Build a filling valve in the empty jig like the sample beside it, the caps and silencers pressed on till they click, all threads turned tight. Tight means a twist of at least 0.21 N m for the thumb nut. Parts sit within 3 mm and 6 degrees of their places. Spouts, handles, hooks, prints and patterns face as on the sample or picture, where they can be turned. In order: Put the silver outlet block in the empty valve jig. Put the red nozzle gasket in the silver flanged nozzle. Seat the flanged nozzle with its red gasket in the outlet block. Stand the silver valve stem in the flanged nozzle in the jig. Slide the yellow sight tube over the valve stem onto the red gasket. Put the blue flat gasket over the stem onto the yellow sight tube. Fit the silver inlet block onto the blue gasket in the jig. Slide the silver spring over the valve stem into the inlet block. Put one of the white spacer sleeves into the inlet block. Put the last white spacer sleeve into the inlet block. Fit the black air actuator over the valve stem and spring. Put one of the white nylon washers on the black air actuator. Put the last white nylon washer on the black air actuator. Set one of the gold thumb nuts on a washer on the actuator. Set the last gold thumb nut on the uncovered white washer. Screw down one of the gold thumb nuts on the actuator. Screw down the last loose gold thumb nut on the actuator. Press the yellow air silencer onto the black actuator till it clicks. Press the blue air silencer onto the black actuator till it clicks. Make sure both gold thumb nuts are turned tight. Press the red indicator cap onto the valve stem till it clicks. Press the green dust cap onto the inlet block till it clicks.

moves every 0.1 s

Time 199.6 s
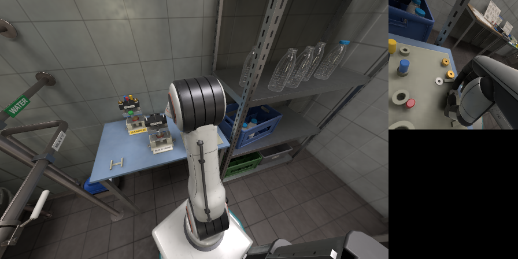C545 R508661382500600500595500469005t524546654i526583656m509562600r486557589l470556580e501535309

Rm500500496r500500496
Rm500500496r500501496l500501497
Rm500500496r500501496l500501497
R500499499
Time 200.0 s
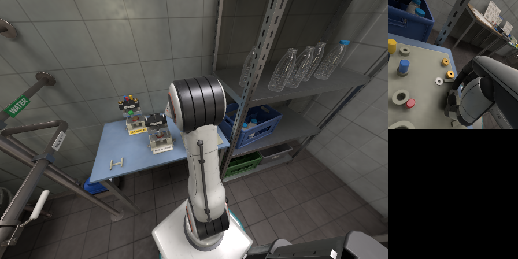C545 R508661383500600500595500469005t524547654i526583656m509562594r486558584l470558576e501535309

R500498499m500501497r499502498l500501498
R500496500
R500494500
R500489500r500501499
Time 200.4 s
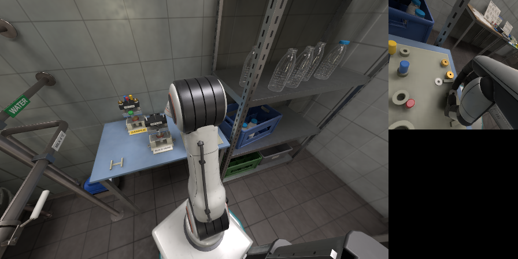C545 R508660382500600500595500469005t524547655i526583656m509563591r486559582l469559574e501535308

R500482499
R498475500500499500500
R496469500500497500500
R492464500500494500500
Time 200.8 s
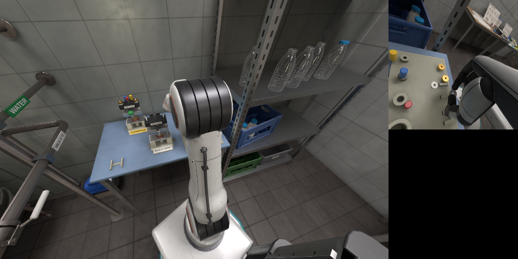C545 R507649383499600500596501471005t524547655i526583656m509563591r486560582l469559574e503533303

R487459500500491499500
R480457500499488499500
R474457501499485500500
R470459501500481500500
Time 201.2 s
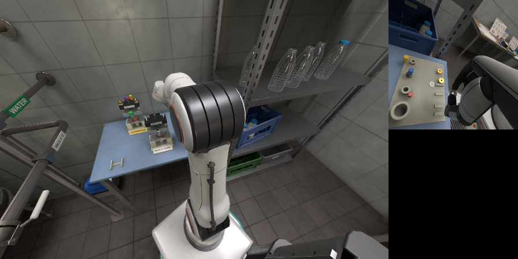C545 R498631383500600499599500488005t524547655i526583656m509563591r486560582l469559574e505531293

R466462501500478500500
R463466501500477500500
R460468502500475501500
R458471502500473501500
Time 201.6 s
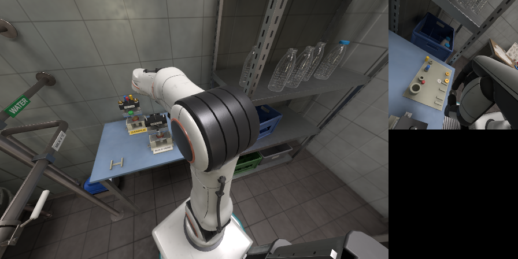C545 R483615384501600499597500523005t524547655i526583656m509563591r486560582l469559574e507530286

R456474502500472501500
R455477502500472501500
R455480503500471501500
R456483503500471501500
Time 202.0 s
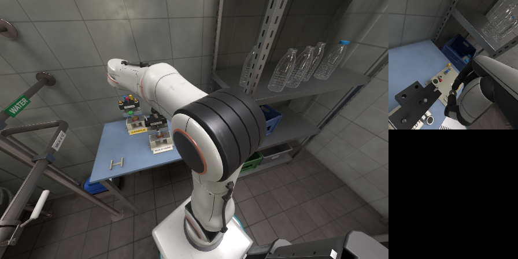C545 R463605385501600499579500562005t524547655i526583656m509563591r486560582l469559574e508530284

R456486502500472501500
R459490501501474502500
R464494501501477502500
R470498502500480502500t500504498i500498500
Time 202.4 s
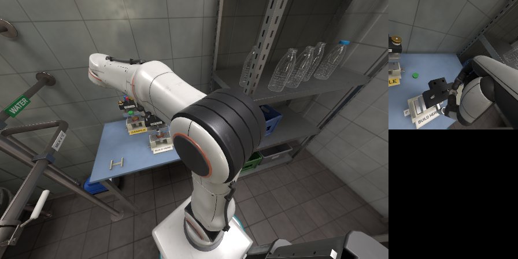C545 R445601386502600499549500587005t524547655i526583656m509563591r486560582l469559574e507530284

R475502502500483502500
R482506501501488502500
R490511500501493502500t501505498i501496499
R496511500
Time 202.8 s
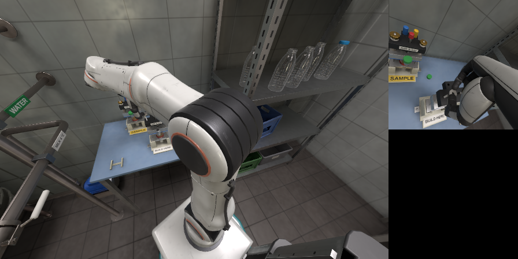C545 R437603386501600499532500595005t524547654i525583657m509563591r486560582l469559574e507530284

R499505500500499501500
hold
hold
R501500500
hold
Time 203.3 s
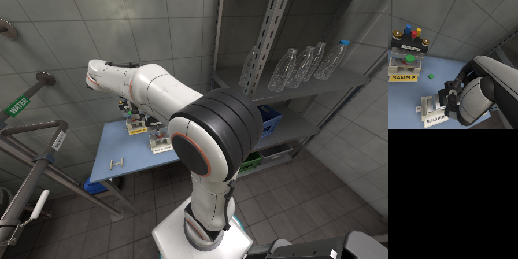C545 R436605386500600499531500595005t525547654i526583657m509563591r486560582l469559574e507530284

hold
R501500500
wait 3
R501500500
R501502500
R501504500
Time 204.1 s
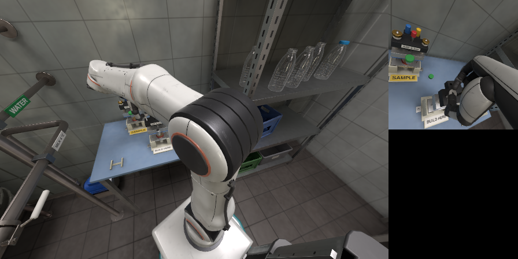C545 R436605386500600499531500595005t525547654i526583657m509563591r486560582l469559574e507530284

R501505499
R501505499
R501504500
R501504500
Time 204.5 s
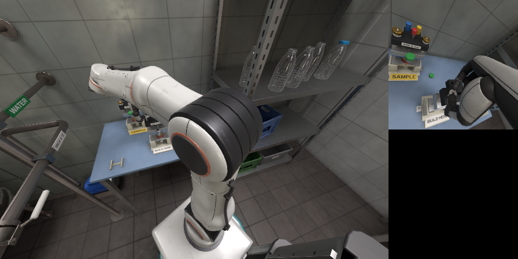C545 R436608386500600499531500595005t525547654i526583657m509563591r486560582l469559574e507530284

R501504500
R501503500
R501501500
hold
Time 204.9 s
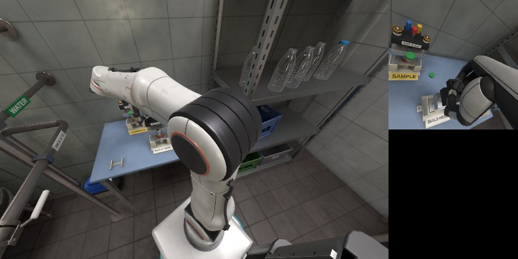C545 R437609386500600499531500595005t525547654i526583657m509563591r486560582l469559574e507530284

hold
R501504499
R501508499
R500509500
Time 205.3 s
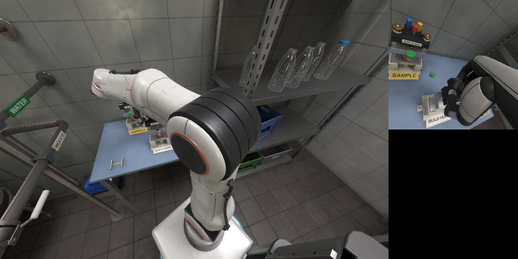C545 R437611386500600499531500595005t525547654i526583657m509563591r486560582l469559574e507530284

R500506500
R501503500
hold
hold
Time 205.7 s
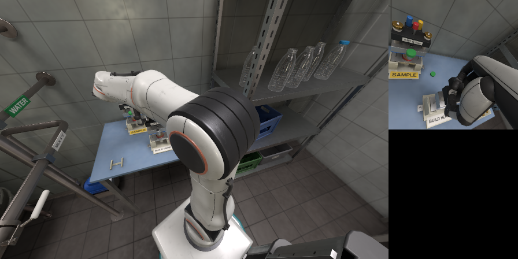C545 R437613386500600499531500595005t525547654i526583657m509563591r486560582l469559574e506530285

hold
Rt500502499i500498499
Rt501500500i500499500
Rt500499500i500501500
Rt500498500i500502500
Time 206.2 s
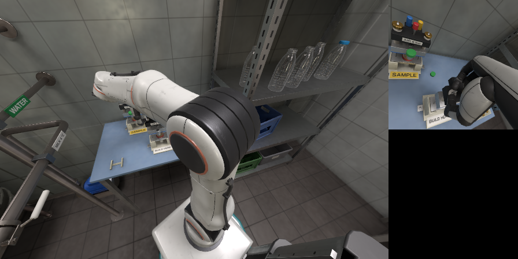C545 R437613386500600499531500595006t525547654i526584657m509563591r486560582l469559574e506530285

Rt500497500i500503500
Ri499505499m500499506r500499503l500499502
Rt499499500m500500509
Rm500499510r500498508l501498507
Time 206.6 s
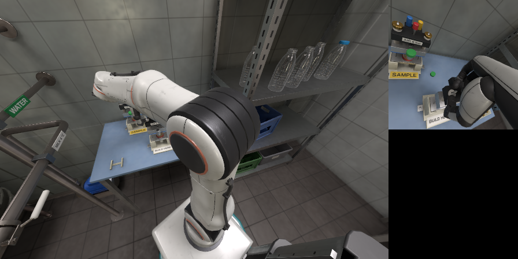C545 R437613386500600499531500595011t524544654i525589657m509562599r486558585l469557576e506530285

Rt500501500m500500503l500499505
Rm500500503r500499506l500500504
Ri500499500m500500503l500500502
Rr500500503l500500502
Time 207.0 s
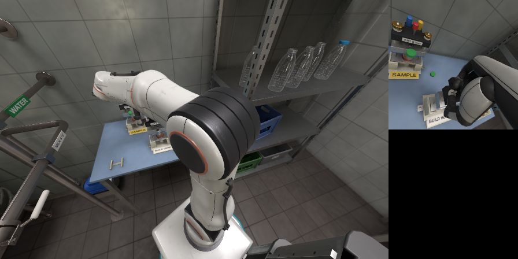C545 R437613386500600499531500595009t525545654i525589657m509561603r486557592l469557582e506530285

Rm500500503l501500502
R501494500t500496500i500503500l501500502
R502483500500501500500l501499501
R507476500500503500500l500499501
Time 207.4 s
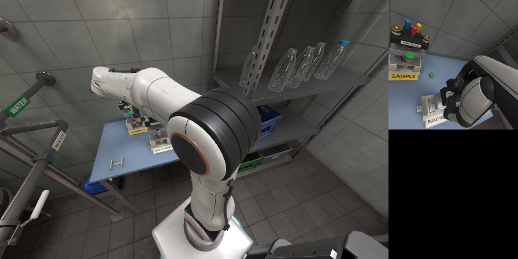C545 R437608386500600500532500595014t525541654i525592657m509561606r486557594l470556584e507530284

R514475500500505500500
R522481501500508500500
R529488503500511500500
R537498504500514500500
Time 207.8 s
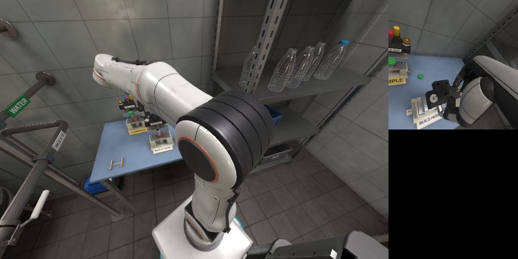C545 R447601387500600500545500589015t525541654i525592657m509562606r486557594l469556584e509530282

R543507504500516500500
R547515504500517499500
R547519504500518499500
R546523504500518499500
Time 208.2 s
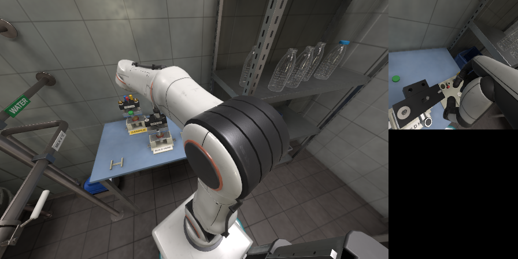C545 R467608389499600500567501574015t525541654i525592657m509562606r486557594l469556584e512530279

R545526504500517499500
R543528503499516498500
R542529503500516498500
R541531504500516499500
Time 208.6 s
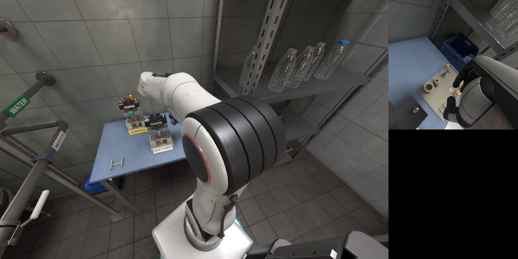C545 R486620391499600500583501556015t525541654i525592657m509562606r486557594l469556584e511530280

R540533504500516499500
R539535503500515499500
R538536503500514499500
R536537503500514499500
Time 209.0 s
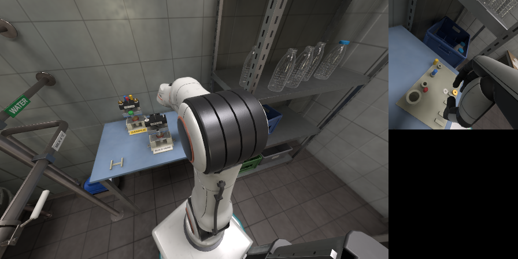C545 R502635392498600499593502536015t525541654i525592657m509562606r486557594l469556584e508530286

R534539502501513498500
R529540502501511498500
R522537501500509499500
R515532501500506499500
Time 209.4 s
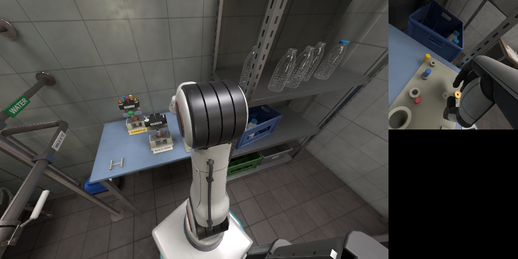C545 R514652393499600499598501521015t525541654i525592657m509562606r486557594l469556584e506531296

R508525500
R502516499
hold
hold
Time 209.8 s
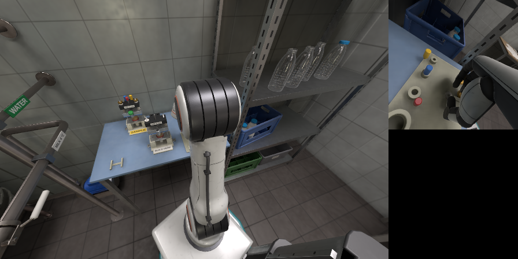C545 R515658393500600499598500520015t525541654i525592657m509562606r486557594l469556584e505532301

R500499500
hold
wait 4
R499505499
R499510499
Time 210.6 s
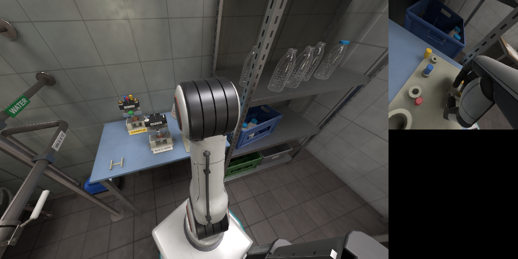C545 R515659393500600499598500520015t525541654i525592657m509562606r486557594l469556584e505533301

R500511499500501500500
R500509500
R500505500
hold
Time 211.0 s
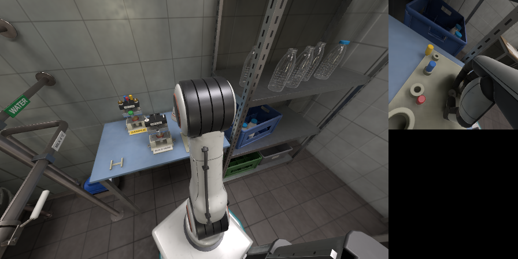C545 R515662393500600499598500520015t525541654i525592657m509562606r486557594l469556584e504533304

hold
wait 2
R500501499
hold
R500501500
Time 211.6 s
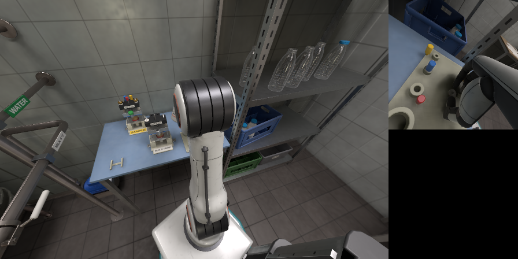C545 R515663393500600499598500520015t525541654i525592657m509562606r486557594l469556584e504533304

R501501500
R501502500
hold
Ri499501501
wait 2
R500501499i499502501
Rt500506500i500496501
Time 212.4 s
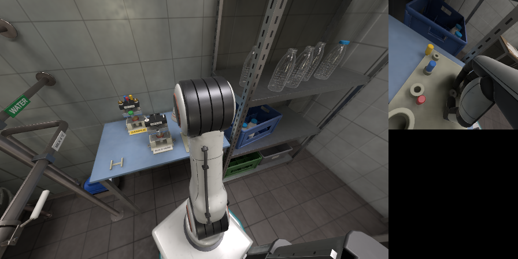C545 R515663393500600500598500520014t525541654i525591656m509562606r486557594l469556584e504533304

hold
hold
Rt500502500i501496500
Ri501496500
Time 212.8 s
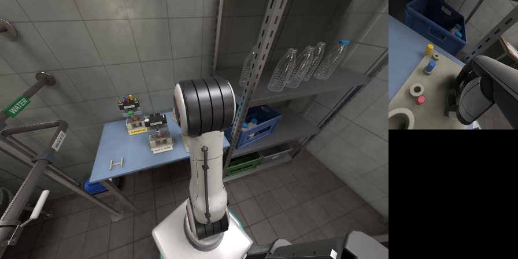C545 R515663393500600500598500520006t525547654i525587656m509561606r486557594l469556584e504533304

Rt500502500i501496500
Rt500499500i500501501
Rt500501499i500499500m500500498r500500498l501500499
Rt500502498i500498499m500499495r500500496l501501496
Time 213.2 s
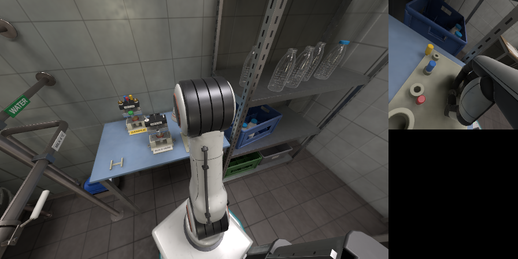C545 R515663393500600500598500520005t525547654i526585656m509562605r486557593l470556584e504533304

Rt500503499i500497499r500500496
Rm500500495r500500496l501501496
R500501499m500500495r500500496l500501497
Rm500500495r500500496l500501497
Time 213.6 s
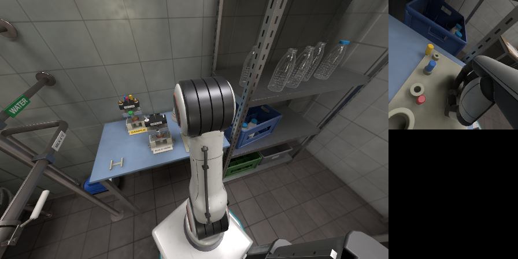C545 R515663393500600500598500520005t524547654i526584656m509561598r486557588l470557579e504533304

Rm500500496r500501496l500501497
Rm500501496r500501497l500501497
hold
Rm500502498r499502498l500500498
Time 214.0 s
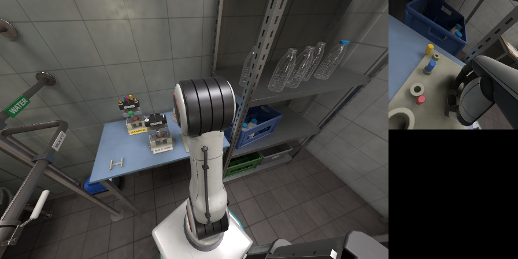C545 R515663393500600500598500520006t524547654i526584656m509562592r486558583l469558575e504533304

hold
hold
R500500499
R500498499
R500496499
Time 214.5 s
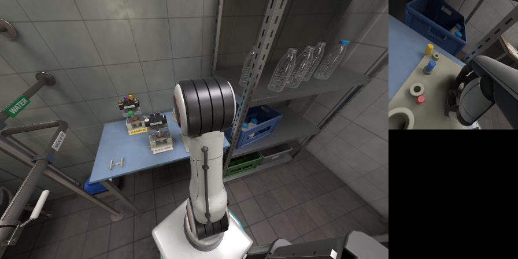C545 R515663393500600499598500520006t524547654i526584656m509563592r486559582l469558574e504533304

R500492500
R499485500
R498479500500499500500
R495472499500498500500
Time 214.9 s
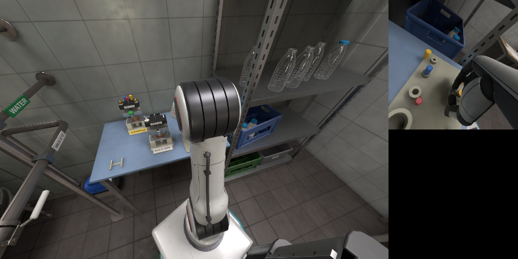C545 R514656393500600500598500521006t524547654i526584656m509563592r486559582l469558574e505532300

R491465500500496500500
R484460500500494500500
R478457499500492500500
R472457499500490500500
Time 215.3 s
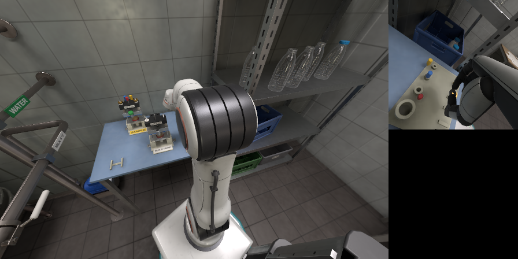C545 R506638393500600500595500531006t524547654i526584656m509563592r486559582l469558574e507531290

R468459499499488500500
R465462500499487501500
R462463500499486501500
R460465499500485501500
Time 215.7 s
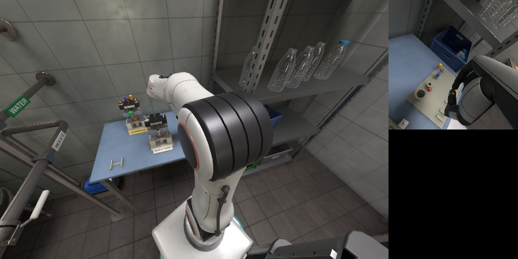C545 R490621393501600500587500549006t524547654i526584656m509563592r486559582l469558574e509530284

R458467500500484501500
R458470500500484501500
R458473500499484501500
R461477499499485501500
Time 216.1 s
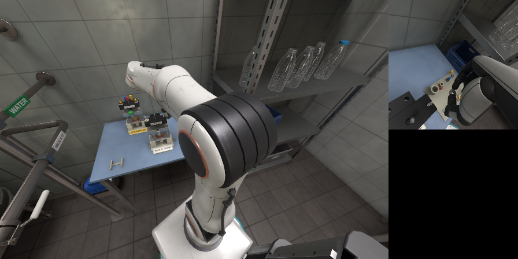C545 R472608393501600500573500568006t524547654i526584656m509563592r486559582l469558574e509530282

R464481500500486501500
R470486500500489501500
R476492500500491501500
R483499500500493501500
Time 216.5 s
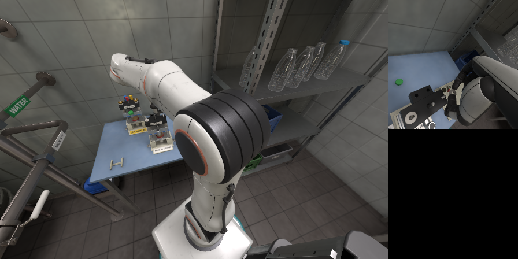C545 R460603393501600500561500579006t524547654i526584656m509563592r486559582l469558574e508530283

R490505500500496501500
R496504500
hold
hold
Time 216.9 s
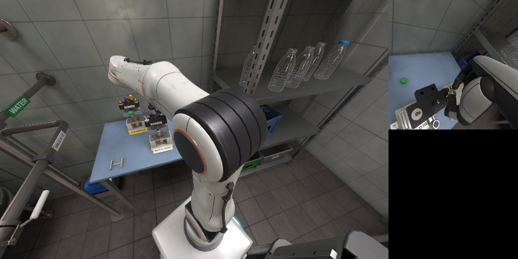C545 R458604393501600500560500580006t524547654i526584656m509563592r486559582l469558574e508530284

R501500500500499501500
hold
hold
hold
R501501500
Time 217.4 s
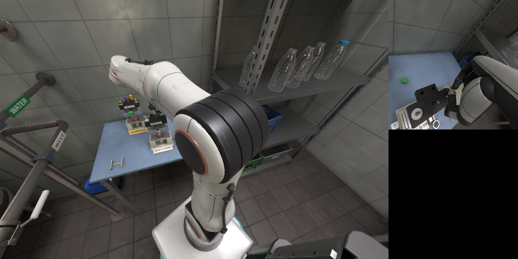C545 R458605393500600500559500581006t524547654i526584656m509563592r486559582l469558574e508530283

R501503500
R500505500
R500506500
R501505500
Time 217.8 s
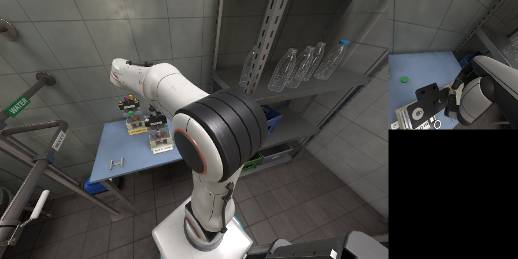C545 R458607393500600499559500581006t524547654i526584656m509563592r486559582l469558574e508530284

R501504500
R501503500
R500504500
R501503499
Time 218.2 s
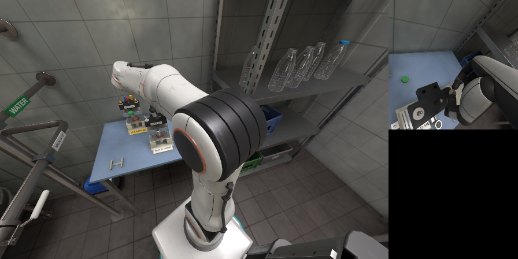C545 R458609393500600499559500581006t524547654i526584656m509563592r486559582l469558574e508530284

R501501499
hold
hold
R500500500
R500504500
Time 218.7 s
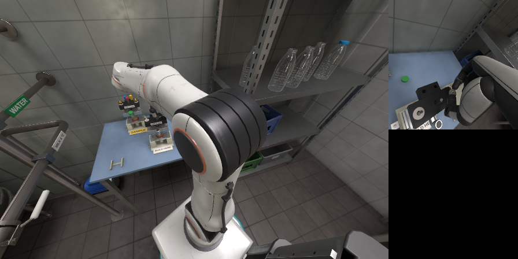C545 R458609393500600500559500581006t524547654i526584656m509563592r486559582l469558574e508530284

R501508500
R501509500
R500506500
hold
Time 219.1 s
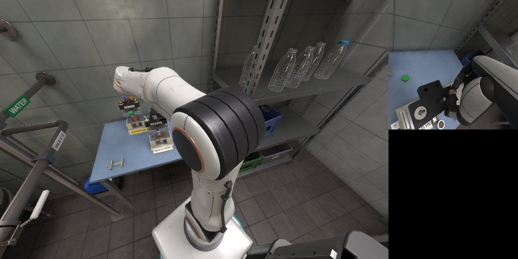C545 R458613393500600500559500581006t524547654i526584656m509563592r486559582l469558574e507530285

hold
R501500500
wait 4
Rt500502499i500498499
Rt499500500i500499500
Rt500499500i500501500
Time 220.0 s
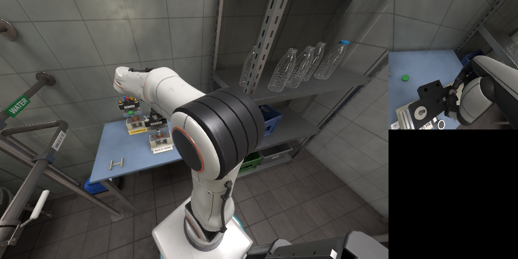C545 R458613393500600500559500581006t524547654i525584656m509563592r486559582l469558574e507530285

Rt500498500i500502500
Ri500503500m500500501r500500501l500500501
Rm500499506r500498505l500499502
Ri499502500m500500508r500498506l501496505
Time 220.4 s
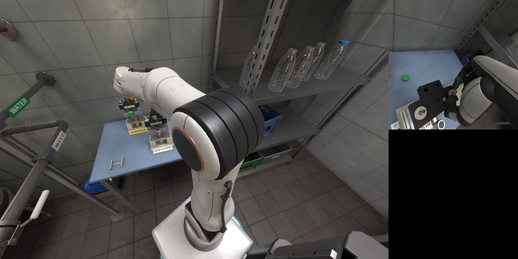C545 R458613393500600500559500581009t524545654i525587656m509563594r486559584l469558575e507530285

Rm499500508r500500505l502497505
Rm500500503r500501505l502498504
Rm500500503r500500503l501500503
Rm500500503r500500503l500500502
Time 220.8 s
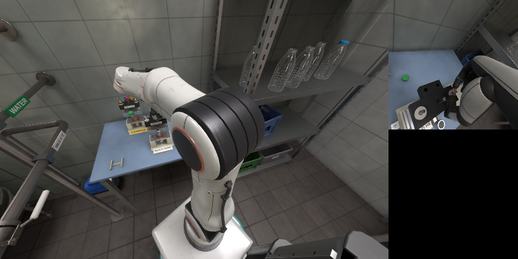C545 R458613393500600500559500581010t524545654i525589656m509562601r486558591l470554581e507530285

Rr500500502l500500502
Rm500500502r500499502l500500502
R503494499500501500500t500494500i499506500m500500502r500499502l500501502
R506484499500503500500t499488501i498511500
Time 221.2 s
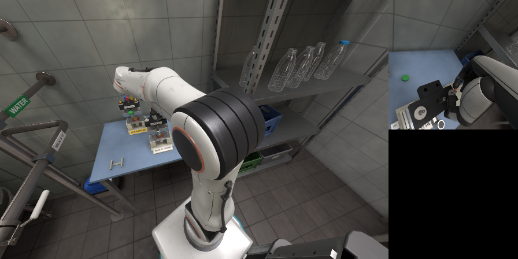C545 R458612393500600500559500580012t524543654i525590656m509562604r486557593l470555584e507530284

R513481499500506500500t499487503i498512503
R523487499500511500500
R533498498500516500500
R542508498500520499500i500501500
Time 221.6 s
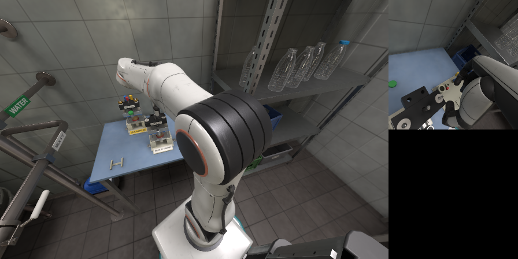C545 R467607393499600500571500570031t523530657i523602659m509562605r486557594l470555584e509530283

R548516498500523499500
R549522498499524499500
R549525498499523499500
R549528499500523499500
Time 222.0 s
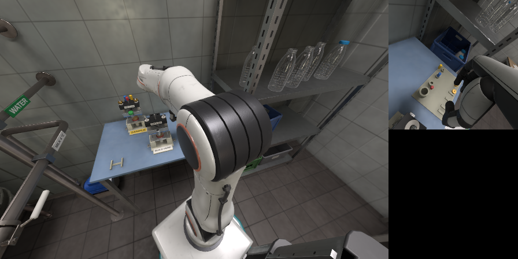C545 R488615392499600500591501541031t523530657i523602659m509562605r486557594l470555584e509530284

R549530498500523499500
R547531498500523498500
R545533498499522498500
R545534498499521499500
